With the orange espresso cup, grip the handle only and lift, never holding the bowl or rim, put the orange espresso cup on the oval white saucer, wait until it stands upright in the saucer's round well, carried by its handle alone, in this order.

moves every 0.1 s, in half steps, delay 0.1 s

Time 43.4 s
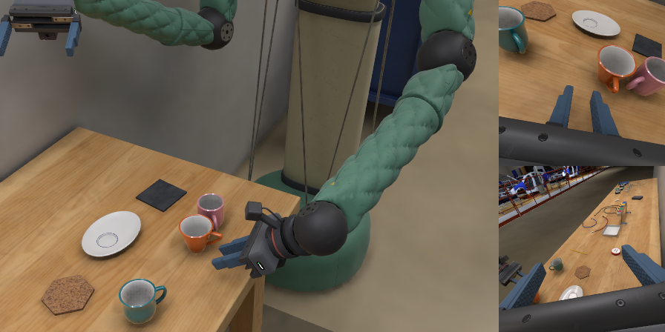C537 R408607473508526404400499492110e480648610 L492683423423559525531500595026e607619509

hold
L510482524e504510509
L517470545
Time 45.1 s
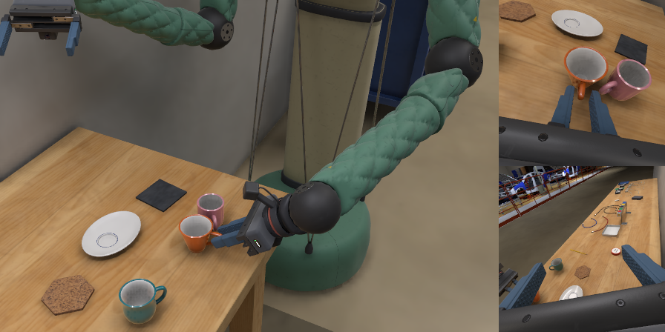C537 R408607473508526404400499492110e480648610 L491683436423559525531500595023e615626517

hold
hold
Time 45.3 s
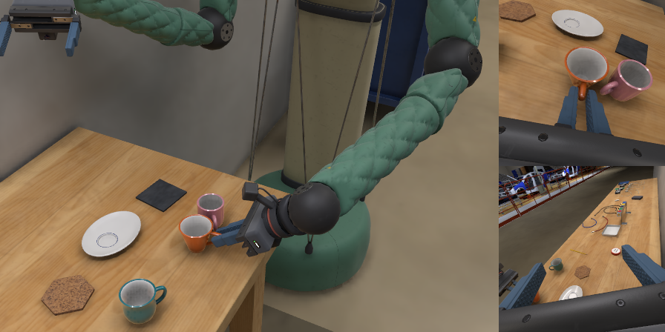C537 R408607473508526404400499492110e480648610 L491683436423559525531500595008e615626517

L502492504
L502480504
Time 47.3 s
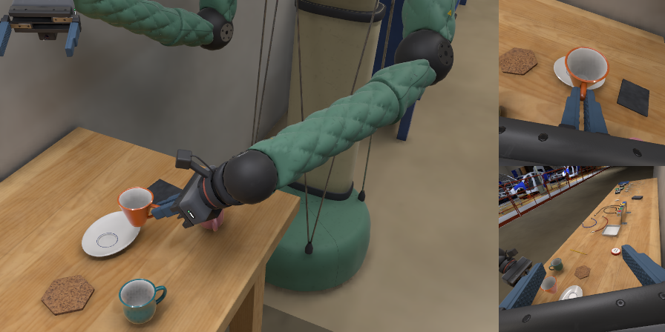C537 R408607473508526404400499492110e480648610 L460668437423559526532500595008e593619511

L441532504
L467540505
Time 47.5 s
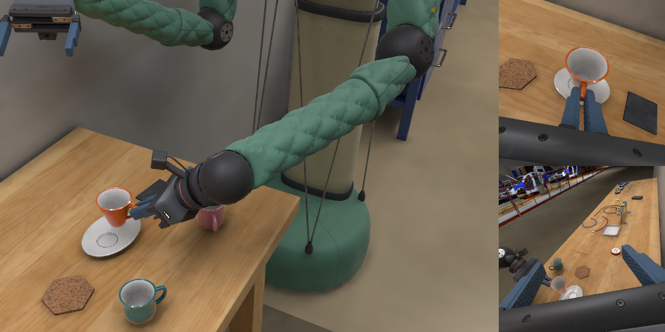C537 R407607473508526404400499492110e480648610 L451670437423559526532500595008e584617511

R503496501 L490534502
L503520501
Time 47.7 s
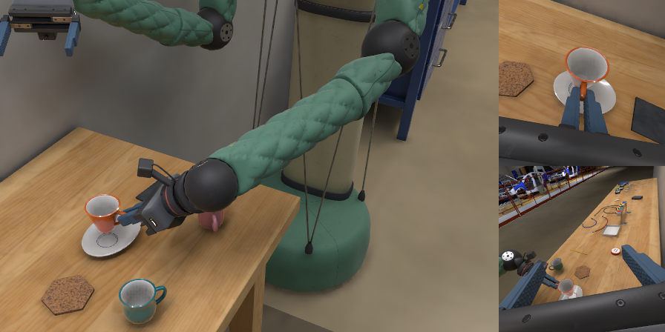C537 R407607473508526404400499492110e480648610 L447674437423559526532500595008e578615512

L503504501
hold
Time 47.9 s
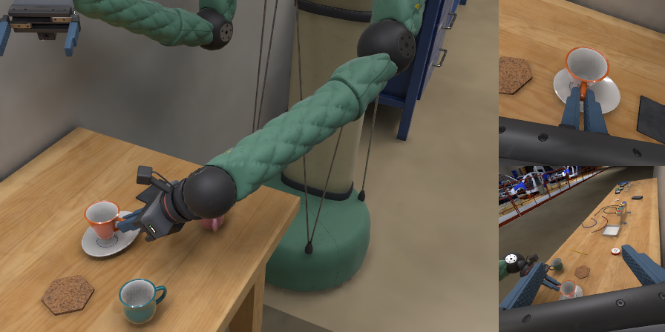C537 R407607473508526404400499492110e480648610 L446678437423559525531500595008e576615512

hold
L503506503
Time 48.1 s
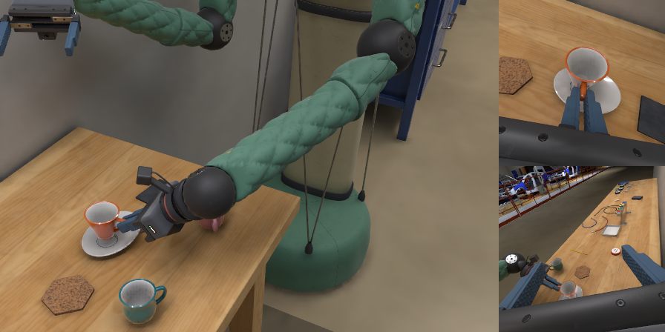C537 R407607473508526404400499492110e480648610 L446678437423559525531500595008e576615512

L503514503
L503518503
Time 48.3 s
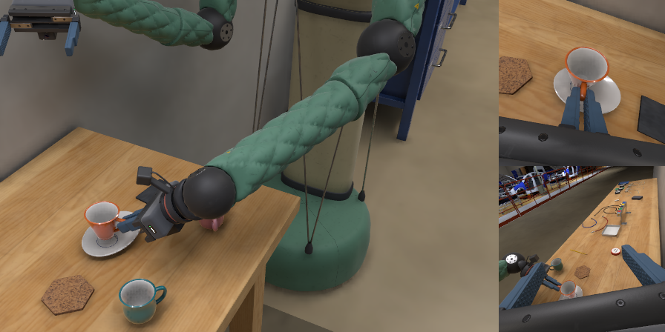C537 R407607473508526404400499492110e480648610 L446678437423559525531500595008e576615512

L503514501
L504508500
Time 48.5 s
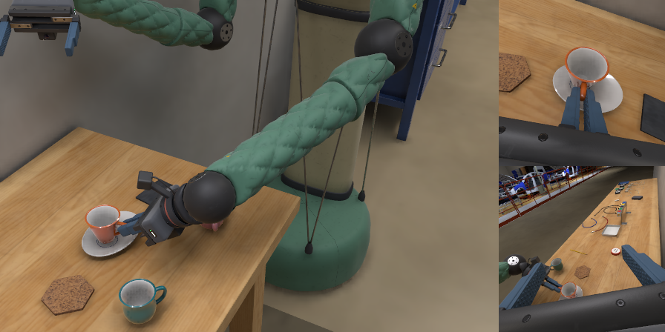C537 R407607473508526404400499492110e480648610 L446681438423559525531500595008e575615512

hold
hold
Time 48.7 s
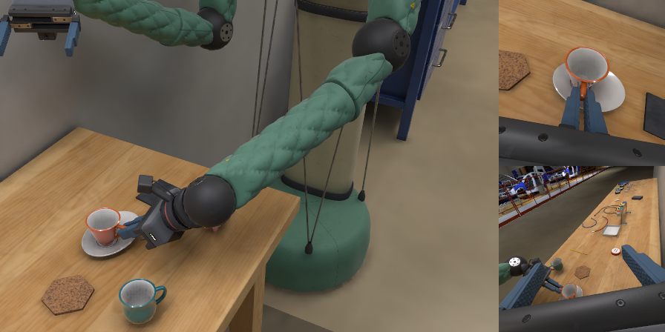C537 R407607473508526404400499492110e480648610 L446682437423559525531500595008e574615512

hold
L503496503500500500520
hold
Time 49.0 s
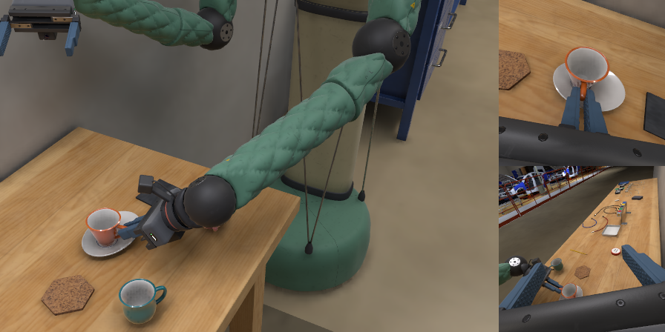C537 R407607473508526404400499492110e480648610 L446682437423559525531500595008e574615512

hold
hold
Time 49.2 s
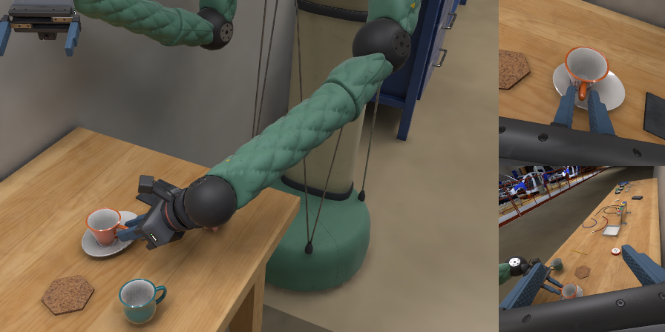C537 R407607473508526404400499492110e480648610 L446682437423559525531500595028e574615513

L511486500500500500508
L524470496
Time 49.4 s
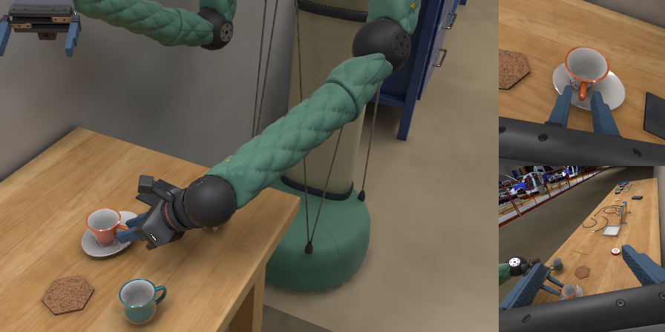C537 R407607473508526404400499492110e480648610 L446682437423559525531500595028e574615513

L535446491500500500525
L534424492
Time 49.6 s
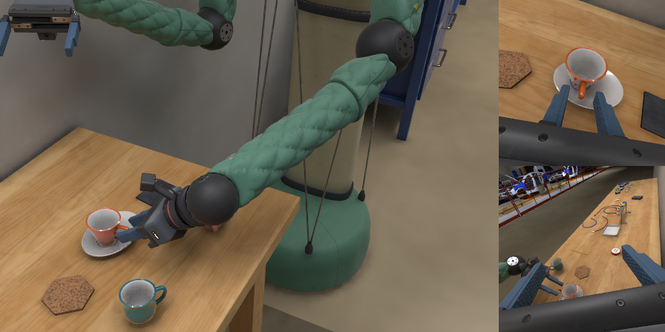C537 R407607473508526404400499492110e480648610 L448680437423559525531500595036e577616512

L529416492500500500524
L519420494e513488485
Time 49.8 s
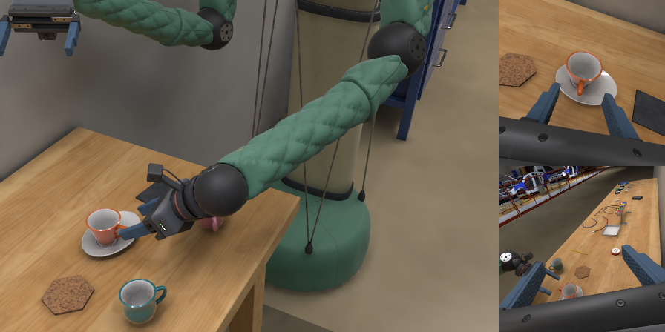C537 R407607473508526404400499492110e480648610 L452673436423559525531500595061e583616511

L510442498
hold
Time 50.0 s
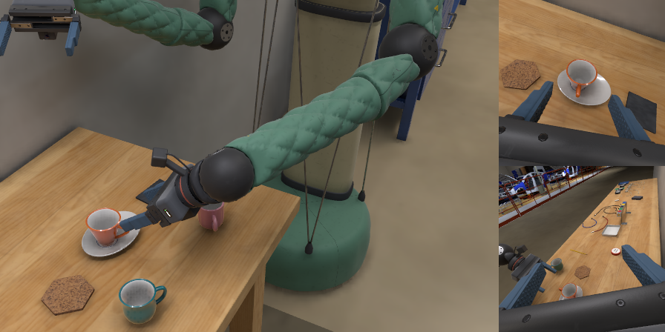C537 R408607473508526404400499492110e480648610 L454665435423559525531500595080e587616509

L501492502
hold
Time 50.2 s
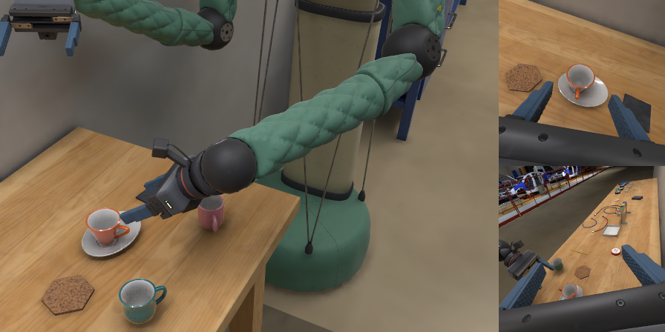C537 R408607473508526404400499492110e480648610 L454661435423559525531500595080e588616509

hold
hold
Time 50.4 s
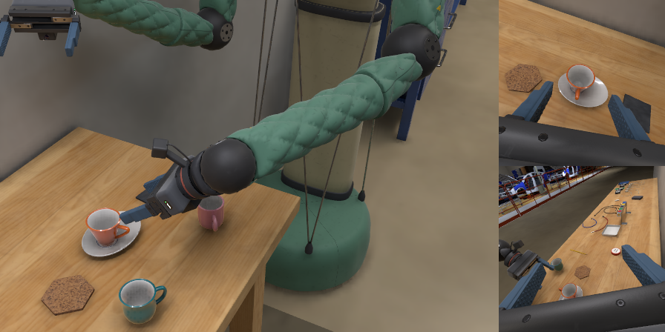C537 R407607473508526404400499492110e480648610 L454661435423559525531500595080e588616509

L503496503
L503496503
L503496503
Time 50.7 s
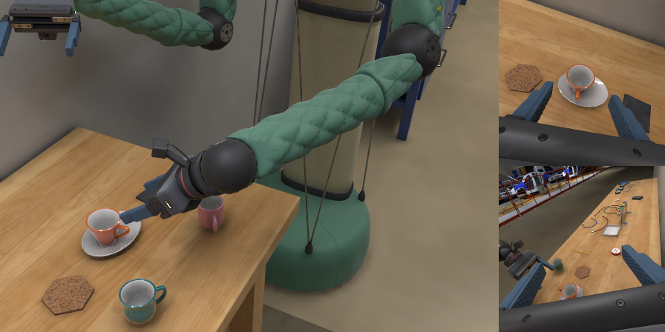C537 R408607473508526404400499492110e480648610 L454661435423559525531500595080e588616509

hold
hold
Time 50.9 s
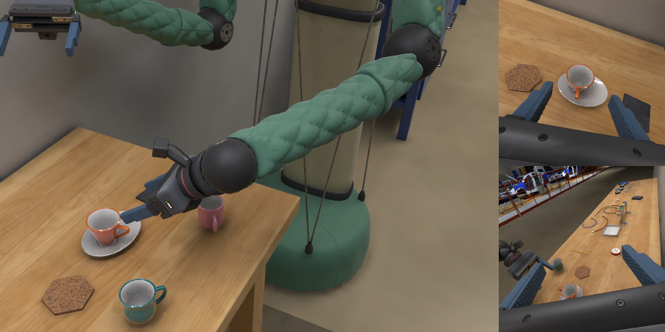C537 R408607473508526404400499492110e480648610 L455661435423559525531500595080e589616509

hold
hold
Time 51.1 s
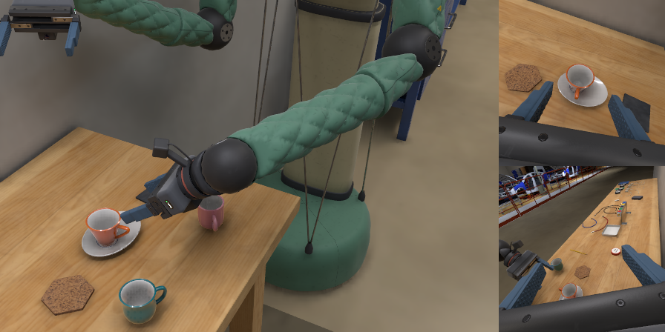C537 R407607473508526404400499492110e480648610 L455661435423559525531500595080e589616509

hold
hold
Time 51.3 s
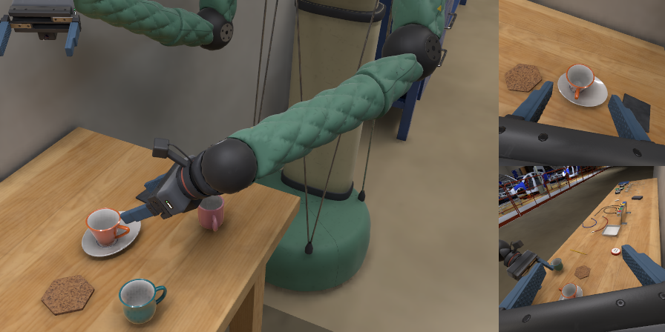C537 R407607473508526404400499492110e480648610 L455661435423559525531500595080e589616509

hold
hold
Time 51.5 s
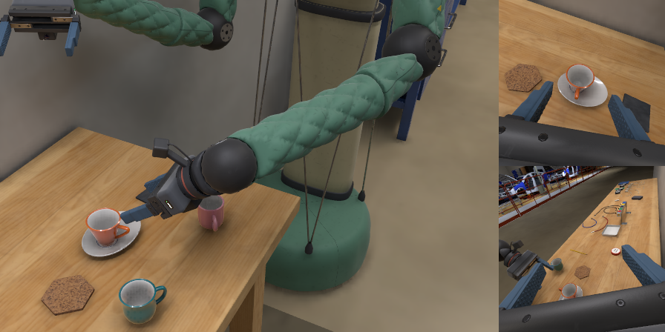C537 R407607473508526404400499492110e480648610 L455661435423559525531500595080e589616509

hold
hold
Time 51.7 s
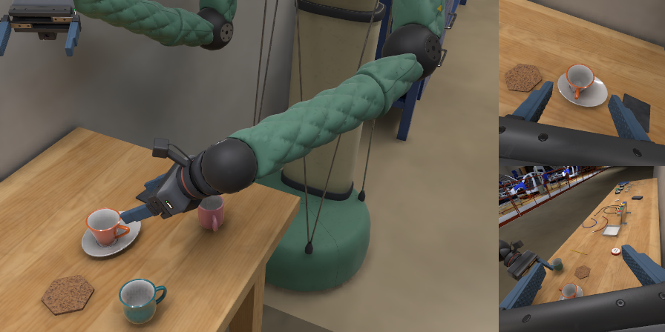C537 R407607473508526404400499492110e480648610 L455661435423559525531500595080e589616509

hold
hold
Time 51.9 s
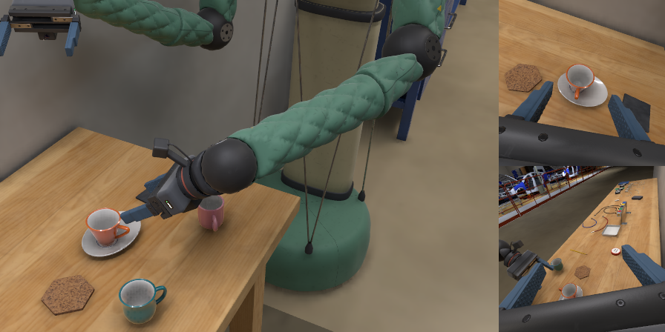C537 R407607473508526404400499492110e480648610 L455661435423559525531500595080e589616509

hold
hold
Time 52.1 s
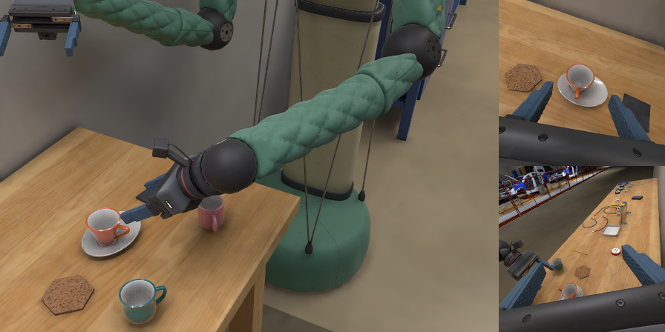C537 R407607473508526404400499492110e480648610 L455661435423559525531500595080e589616509

hold
hold
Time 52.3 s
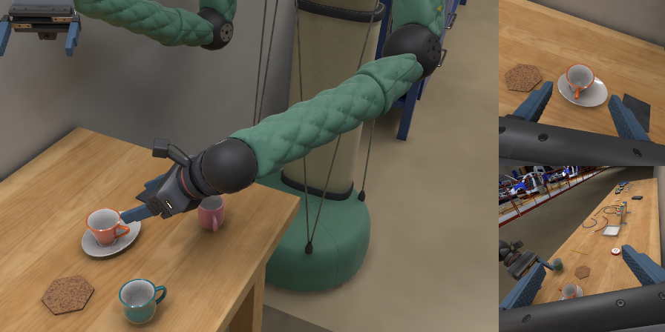C537 R407607473508526404400499492110e480648610 L455661435423559525531500595080e589616509

hold
hold
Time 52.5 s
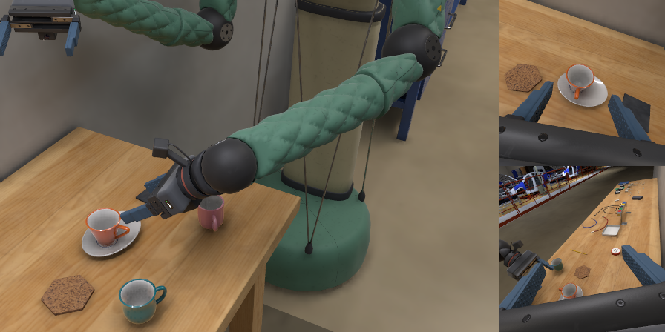C537 R407607473508526404400499492110e480648610 L455661435423559525531500595080e589616509

hold
hold
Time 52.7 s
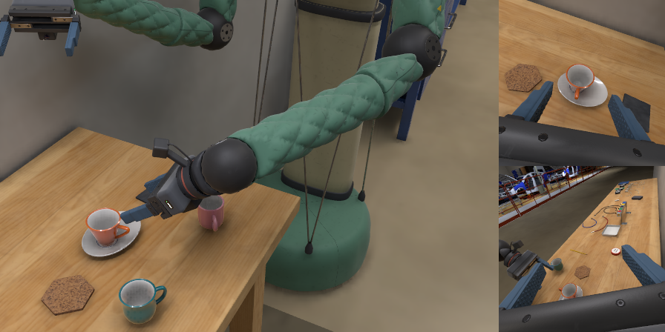C537 R407607473508526404400499492110e480648610 L455661435423559525531500595080e589616509

hold
hold
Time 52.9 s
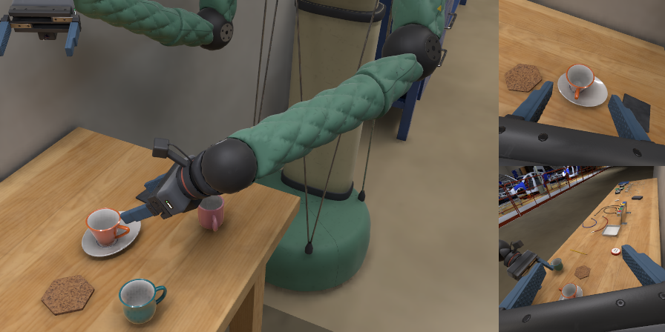C537 R407607473508526404400499492110e480648610 L455661435423559525531500595080e589616509

hold
hold
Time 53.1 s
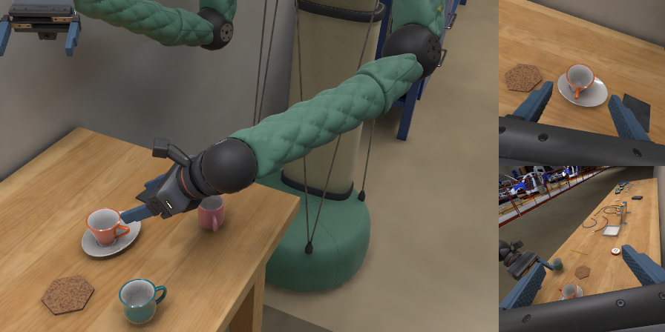C537 R407607473508526404400499492110e480648610 L455661435423559525531500595080e589616509

hold
hold
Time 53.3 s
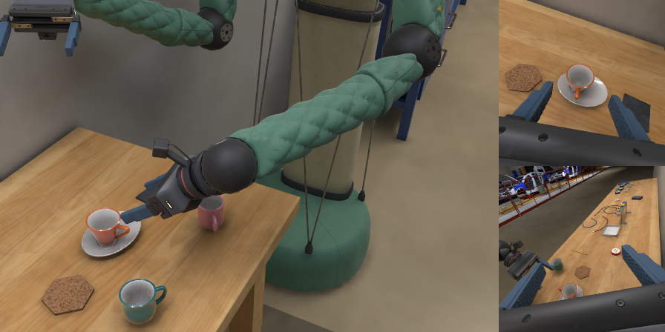C537 R407607473508526404400499492110e480648610 L455661435423559525531500595080e589616509

done
